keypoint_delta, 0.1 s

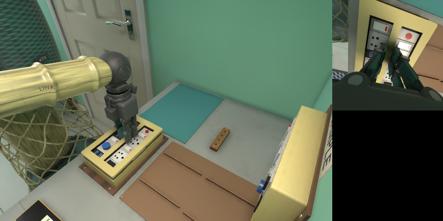R -141 468 454, 0 100 0, 80 0 -60, 16. Camera 1321, -2 64 77, 100 4 0

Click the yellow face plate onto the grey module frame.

R500503500514501490488501509
